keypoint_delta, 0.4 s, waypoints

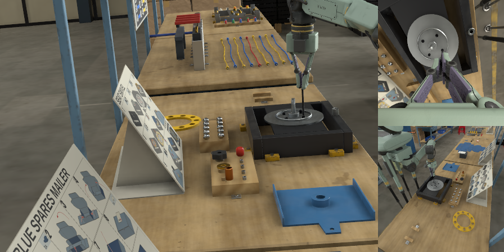R 300 433 1759, -3 100 1, 93 4 -37, 4. Base. Camera 614, -3 29 96, 100 9 0

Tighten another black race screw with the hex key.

R500504500503500497495499502
